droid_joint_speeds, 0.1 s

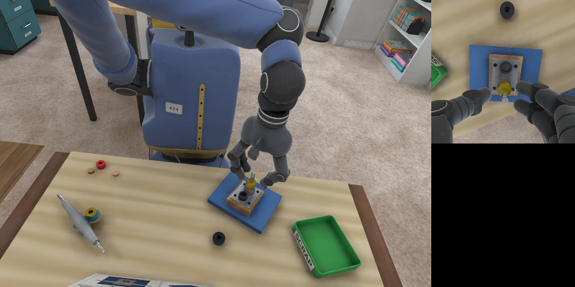R joints 143 2 -106 98 -68 51 -48, 574 197 117, -1 -1 -100, -55 -84 1, 35, tips 0 -29 177, 15 28 178, -15 28 178. Torso joints 225. Camera 1000 58 625, -72 6 -69, 0 100 8

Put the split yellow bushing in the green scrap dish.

[-0.10, 0.01, 0.02, 0.09, 0.05, -0.13, 0.10, 0.77, 0.000, 0.000, 0.000, 0.000, 0.000, 0.000, 0.000, -0.013, -0.001, 0.000]
